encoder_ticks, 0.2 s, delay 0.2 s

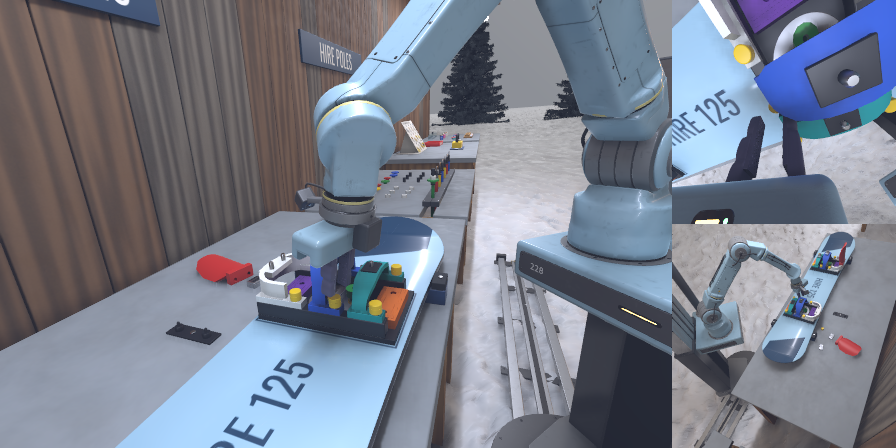R joints -15 39 -13 99 -12 44 -131, 605 30 121, 9 -14 -99, -82 -58 0, 23. Torso joints 568. Base. Camera 715 425 325, -25 -92 -30, -96 28 -7
1878,2495,1901,3173,1911,2549,556,23,568,0,0,2048

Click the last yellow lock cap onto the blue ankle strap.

1878,2477,1900,3170,1901,2573,549,23,568,0,0,2048
